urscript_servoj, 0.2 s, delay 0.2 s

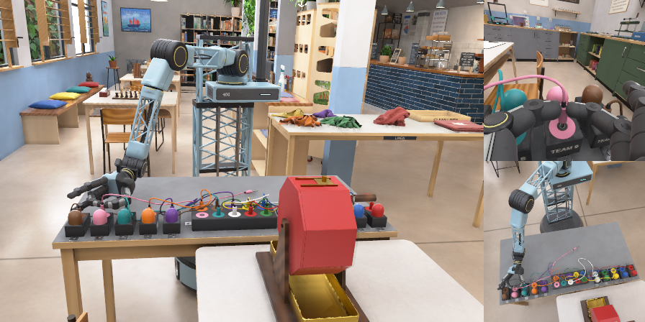R joints 46 80 -4 81 -25 -64 99, 769 -629 77, 90 -41 -17, -41 -91 4, 4, tips 0 -16 157, 30 95 176, 0 12 160, -30 95 176. Torso joints 640. Base. Camera 1984 -549 614, -91 29 -31, 30 95 4
servoj([0.7978, 1.3955, -0.0643, 1.4102, -0.4363, -1.1141, 1.7315])
rq_move(248)
set_thumb([0.000, -0.016, 0.157])
set_index([0.030, 0.095, 0.176])
set_middle([0.000, 0.012, 0.160])
set_ring([-0.030, 0.095, 0.176])
set_torso([0.640])
set_base([0.000, 0.000, 0.0000])

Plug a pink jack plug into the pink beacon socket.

servoj([0.7972, 1.3867, -0.0730, 1.4135, -0.4626, -1.0976, 1.7429])
rq_move(227)
set_thumb([0.000, -0.021, 0.158])
set_index([0.030, 0.121, 0.159])
set_middle([0.000, 0.019, 0.160])
set_ring([-0.030, 0.126, 0.156])
set_base([0.000, 0.000, -0.0001])
